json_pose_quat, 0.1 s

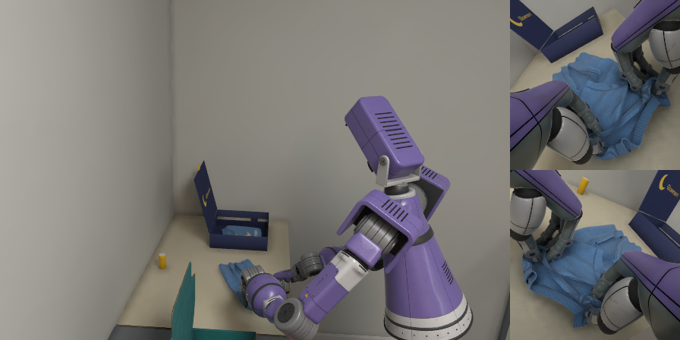R 412 21 17, 7 6 -100, 97 -23 6, 2, tips 17 42 122, 21 58 124, 4 60 124, -13 56 121. L 468 115 19, -1 -9 -100, -70 71 -6, 0, tips 16 -42 122, 21 -57 124, 4 -58 124, -12 -55 122. Base. Camera -265 1281 1008, 51 -80 -32, -83 -55 4
{"right": {"position": [0.412, 0.021, 0.017], "rotation": [0.001, 0.782, 0.621, 0.046], "gripper": 0.002, "thumb": [0.017, 0.042, 0.122], "index": [0.021, 0.058, 0.124], "middle": [0.004, 0.060, 0.124], "ring": [-0.013, 0.056, 0.121]}, "left": {"position": [0.468, 0.115, 0.019], "rotation": [0.020, 0.381, -0.924, 0.041], "gripper": 0.000, "thumb": [0.016, -0.042, 0.122], "index": [0.021, -0.057, 0.124], "middle": [0.004, -0.058, 0.124], "ring": [-0.012, -0.055, 0.122]}, "base": [0.000, 0.000, 0.000]}

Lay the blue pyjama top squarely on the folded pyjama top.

{"right": {"position": [0.413, 0.020, 0.027], "rotation": [0.000, 0.782, 0.621, 0.045], "gripper": 0.000, "thumb": [0.016, 0.047, 0.120], "index": [0.021, 0.053, 0.122], "middle": [0.004, 0.057, 0.124]}, "left": {"position": [0.470, 0.116, 0.029], "rotation": [0.020, 0.381, -0.923, 0.041], "thumb": [0.016, -0.049, 0.120], "index": [0.020, -0.052, 0.123], "middle": [0.004, -0.055, 0.123]}}
